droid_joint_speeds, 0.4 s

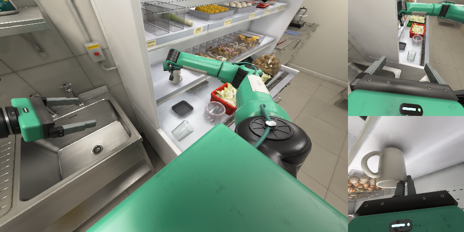R joints 68 61 -68 89 -138 69 -116, 737 -523 425, 59 -35 -73, 52 86 1, 8. L joints 54 33 -34 127 -95 74 -9, 478 23 594, 15 -84 -52, -99 -13 -9, 110. Torso joints 779. Camera 116 -49 865, 49 -40 -78, -63 -78 0

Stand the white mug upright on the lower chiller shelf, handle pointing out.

[0.01, -0.02, -0.02, -0.02, -0.02, 0.02, -0.04, 1.00, 0.00, 0.00, 0.00, 0.00, 0.00, 0.00, 0.00, 0.00, 0.000]
